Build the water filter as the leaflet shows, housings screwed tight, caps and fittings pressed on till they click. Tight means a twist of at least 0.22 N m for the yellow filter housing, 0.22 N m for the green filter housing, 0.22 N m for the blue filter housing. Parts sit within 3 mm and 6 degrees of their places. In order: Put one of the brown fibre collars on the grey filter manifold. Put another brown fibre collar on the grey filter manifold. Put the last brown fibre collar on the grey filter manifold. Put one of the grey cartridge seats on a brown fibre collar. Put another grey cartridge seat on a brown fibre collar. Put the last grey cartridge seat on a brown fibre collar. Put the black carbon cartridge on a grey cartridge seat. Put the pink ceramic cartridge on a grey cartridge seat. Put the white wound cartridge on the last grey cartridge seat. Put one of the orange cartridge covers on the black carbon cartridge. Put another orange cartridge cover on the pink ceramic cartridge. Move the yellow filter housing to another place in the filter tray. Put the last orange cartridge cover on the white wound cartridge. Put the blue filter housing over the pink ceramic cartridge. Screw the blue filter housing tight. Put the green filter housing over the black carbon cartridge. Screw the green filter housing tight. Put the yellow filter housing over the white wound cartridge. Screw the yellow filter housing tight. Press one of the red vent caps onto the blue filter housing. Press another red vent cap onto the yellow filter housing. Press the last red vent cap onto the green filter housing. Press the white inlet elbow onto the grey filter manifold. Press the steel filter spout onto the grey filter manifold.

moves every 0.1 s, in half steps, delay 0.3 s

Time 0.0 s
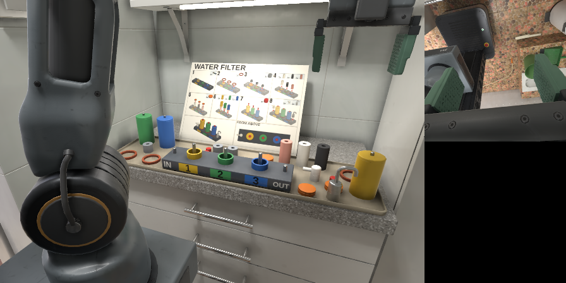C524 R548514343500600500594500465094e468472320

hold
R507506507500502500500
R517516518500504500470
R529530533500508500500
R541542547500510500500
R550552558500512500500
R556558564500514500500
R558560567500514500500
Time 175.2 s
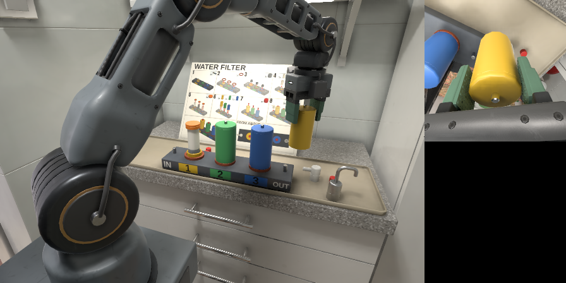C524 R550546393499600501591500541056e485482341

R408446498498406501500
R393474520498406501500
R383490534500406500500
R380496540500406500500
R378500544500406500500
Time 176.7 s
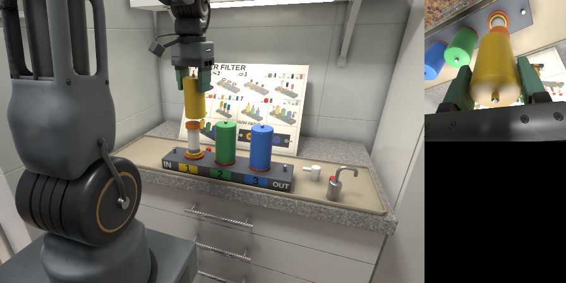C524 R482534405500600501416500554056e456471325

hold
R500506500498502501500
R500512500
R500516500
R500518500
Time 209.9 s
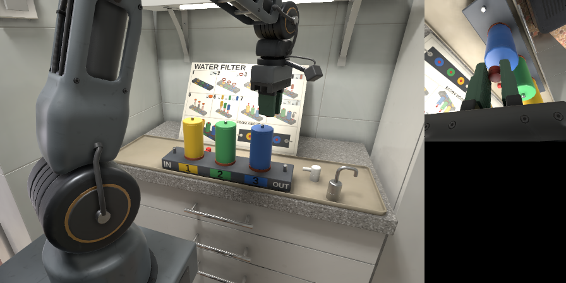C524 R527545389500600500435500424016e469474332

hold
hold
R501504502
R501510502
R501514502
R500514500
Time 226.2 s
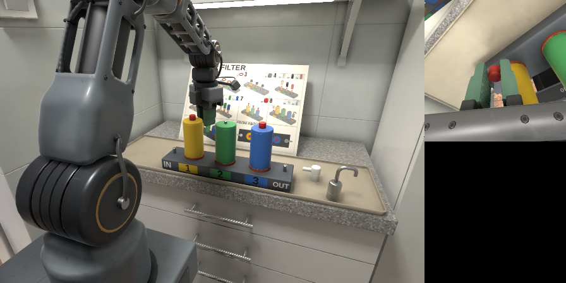C524 R491558419500600501564501423017e463476343

R537476433
R527490451
R518500469
R509504485
hold
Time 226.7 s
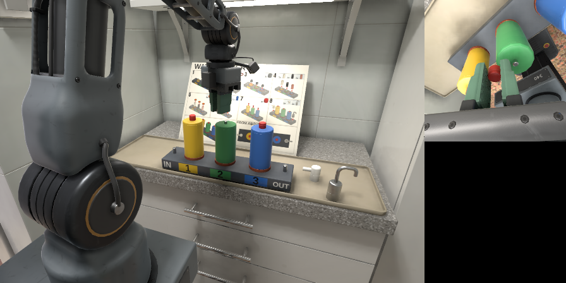C524 R500547402499600501564501423017e461473331

hold
hold
R499506498
R499512496
R501514497
R500512500
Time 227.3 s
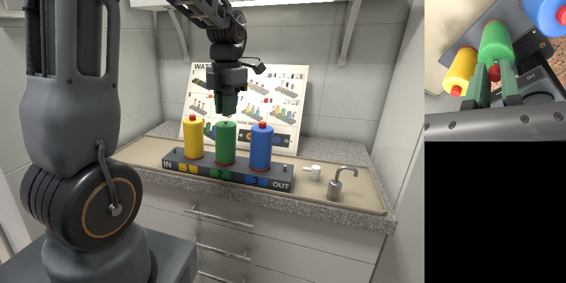C524 R503547397500600500564501423017e461472329

R500512500
R500510500
R500512500
R500514500
R500518500
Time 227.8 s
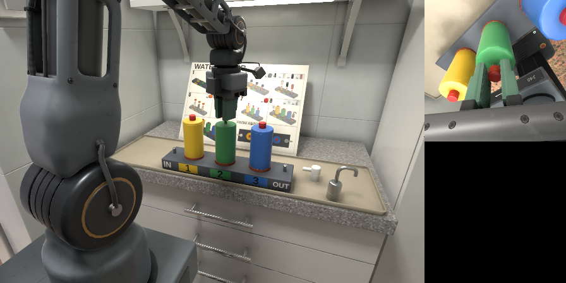C524 R503550397500600500564501423017e461472329

R500520500
R500526500
R500530500
R500532500
hold
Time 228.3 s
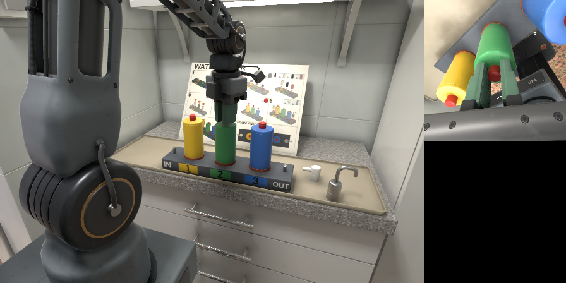C524 R503553397500600501564501423017e461472330

hold
R500522500
R500512500
R500504500
R500496500
R500494500
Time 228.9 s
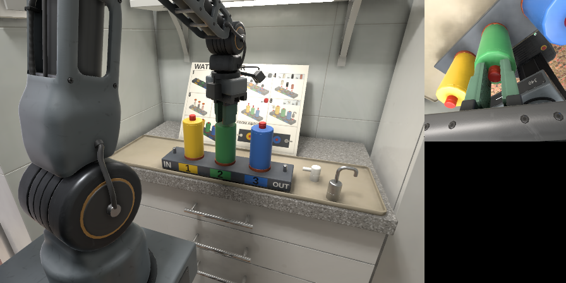C524 R503553397500600501564501423017e461472330

hold
hold
R500494500500500500510
R500494500500500500508
hold
hold
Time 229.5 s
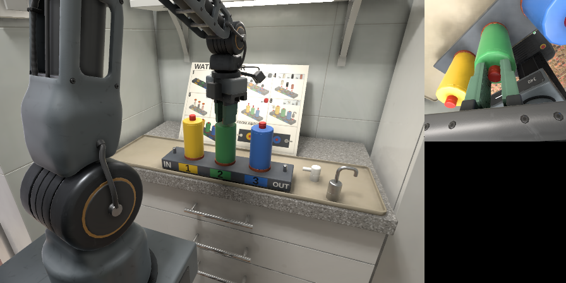C524 R503553397500600500564500423017e461472330

hold
hold
R502490499
R506468498500504500500
R530456495501516497511
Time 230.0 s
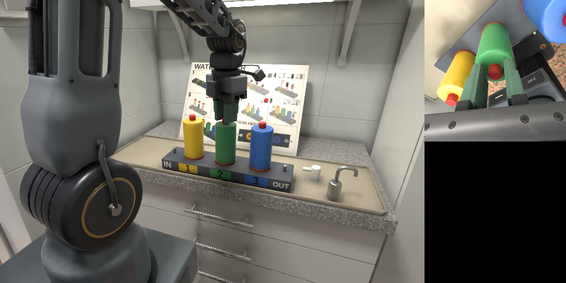C524 R503552397500600500564500423025e461472330

R567460489504536495500
R599480483504552492500
R618504480503562491500
R626522477502568489500
R631530476502570489500
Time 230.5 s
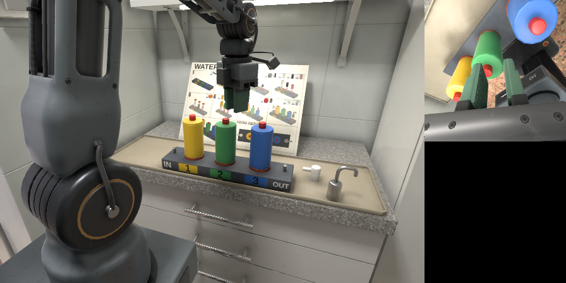C524 R512544396502600502549501413025e462472329

R629532475501568487500
R628538476498568487500
R608558479498558489500
R577590486499542491500
R545606492498524494500
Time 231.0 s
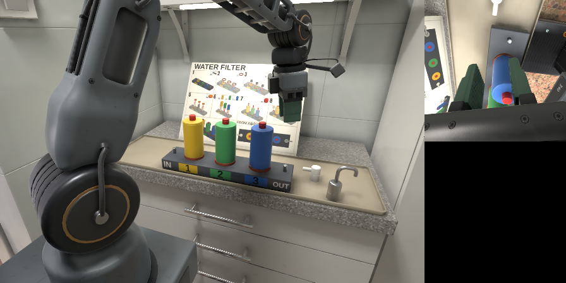C524 R548550389513599498485500401036e479479338

R518602498
R503584501
R497560499
R497536499
R500516500
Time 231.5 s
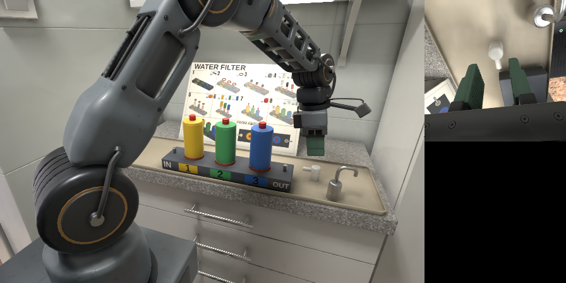C524 R560572387516599494465500406036e490486344

hold
hold
hold
R498514501
R500528500501500502500
R500532500
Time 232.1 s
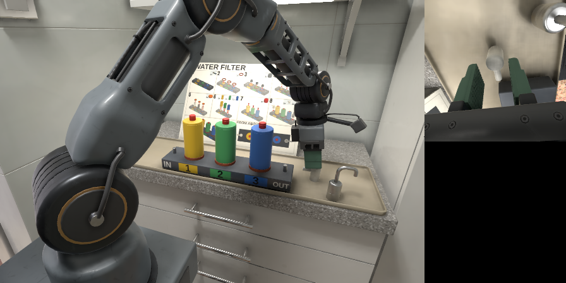C524 R559578387516598494465500406036e492489345

R500524500
R497514499
R500506500
hold
R500500500502498499464
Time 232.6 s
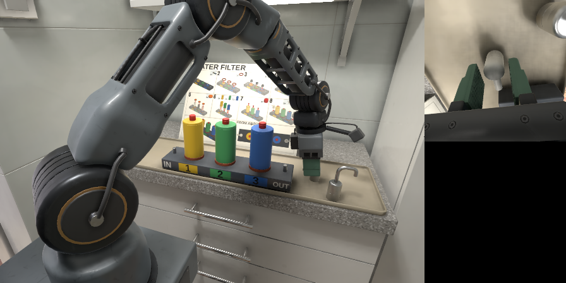C524 R559585387515599494465500406036e494491347

hold
R500500500500500500500
hold
hold
hold
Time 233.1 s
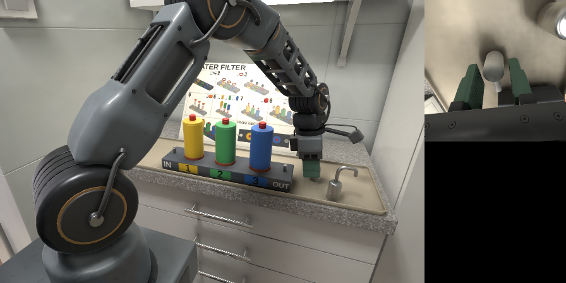C524 R559585387516599495466501406031e494490346

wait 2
R500480500
R500458500
R500430500
R500414500
R500398500
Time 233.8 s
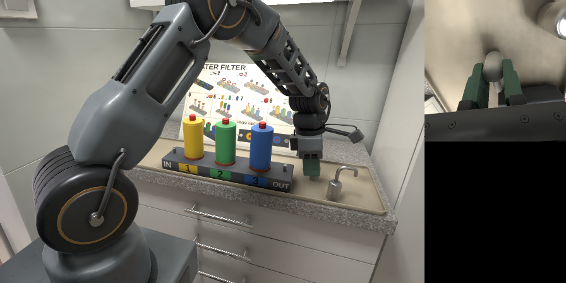C524 R559582387516599495466500406021e493489346

R498392501
R485392503
R469398508
R441420515
R414446523
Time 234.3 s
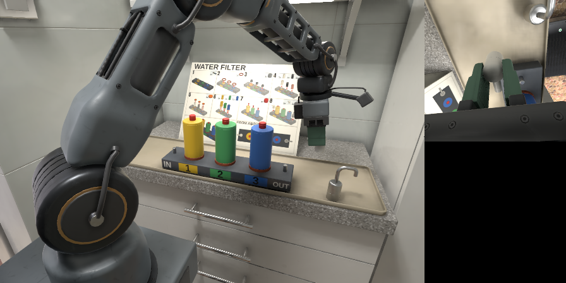C524 R559558387516599495466501406021e486483340

R398472527
R393486530
R392496528
R390498529
R390498529
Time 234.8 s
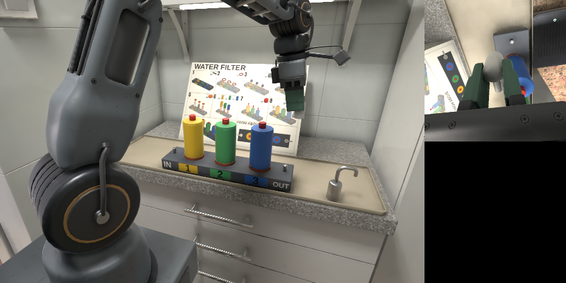C524 R539542392516599495466501406021e471476335

R390498529
R390498529
R390498529
R390498529
R390498529
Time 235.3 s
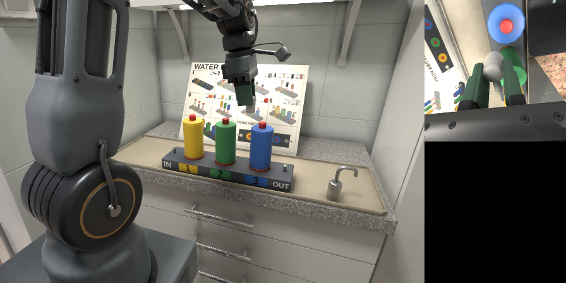C524 R511541399516599494466500406021e461472331

R390498529
R391500531
R393510530
R399526528
R428560521
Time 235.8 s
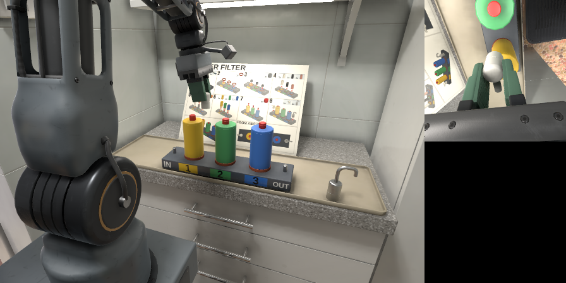C524 R485540406516599494466500406021e456472329

R460590512
R486598504
R497582502
R500560500
R500540500
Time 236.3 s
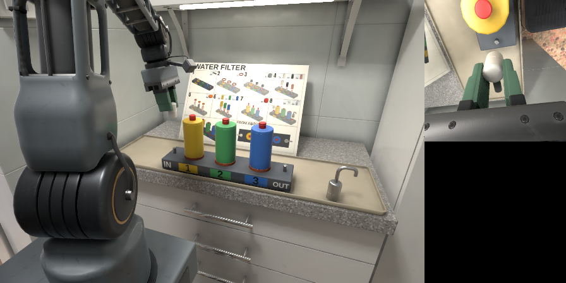C524 R463553412516599494466500406021e453473337

R500522500
hold
hold
hold
R500510500
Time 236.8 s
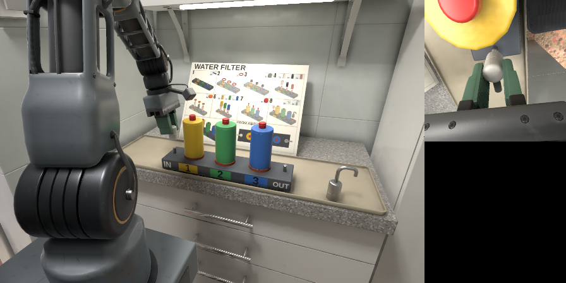C524 R463565412516599494466500406021e453475341

R503522501
R503528501
R502528499
R499522498
R500516500
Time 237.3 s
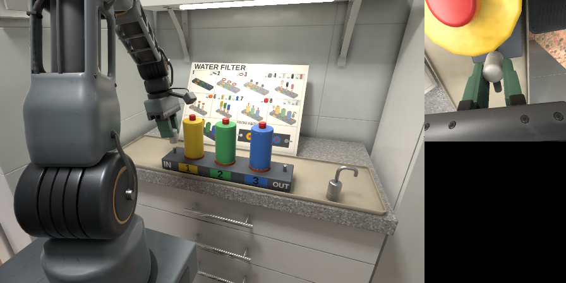C524 R464569412516599494466500406021e453475343

R500514500
R500514500
R500518500
R500520500
R500522500
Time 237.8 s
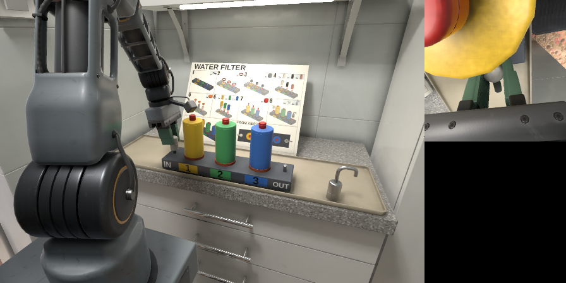C524 R464574412516599494465500406021e453476345

R500520500
R500528500
R500534500
R502534499
hold
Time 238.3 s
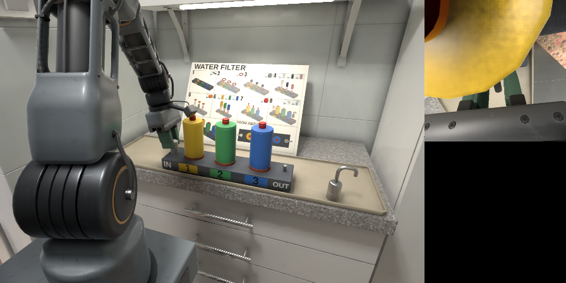C524 R463576412517598494466501406021e453477347

hold
R500524500
R500514500
R499504498
R499494498
hold
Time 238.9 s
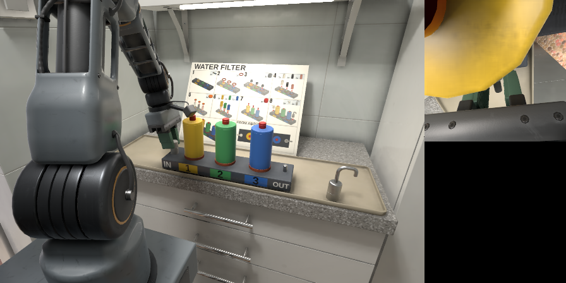C524 R463576412517598494465500406021e453477347

R500492500
R500492500500500500500
hold
R500492500500500500510
hold
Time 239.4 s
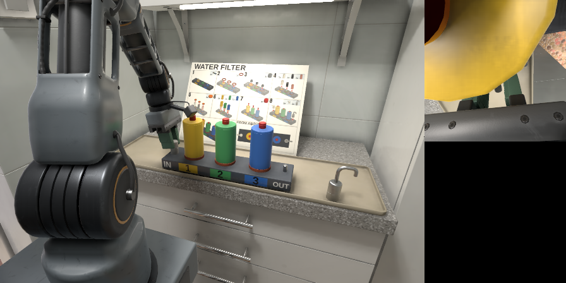C524 R463576412516599494466500406021e453477346

hold
hold
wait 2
R499498498
R499478498
R500452500
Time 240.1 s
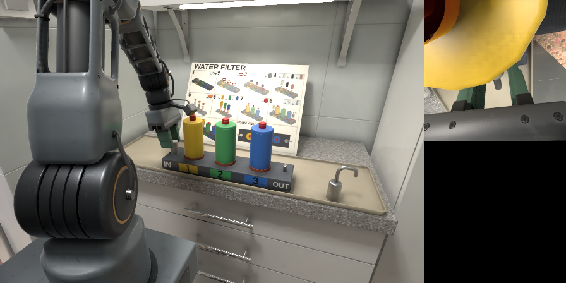C524 R463575412516599495466500406031e453477346

R502420499
R508398497500494500508
R532392486500474500500
R560402475500448500500
R588436463500424500500
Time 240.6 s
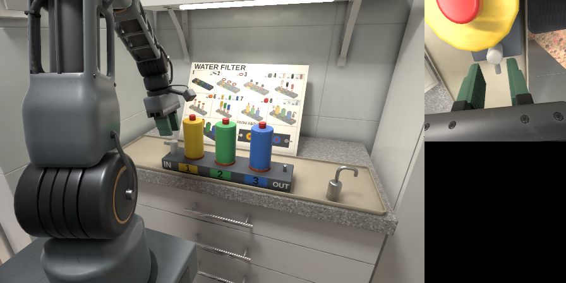C524 R464560411516599495467500406031e453474338

R605472455499410498500
R610494452499404498500
R606502454497406499500
R605504455497408499500
R605504455499408498500
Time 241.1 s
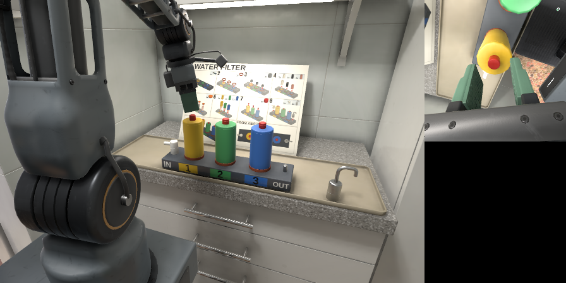C524 R483546403516599505524501403039e454471324

R603502454500408500500
R603504454499408498500
R606506454499408498500
R607504451499406498500
R608504450497404499500
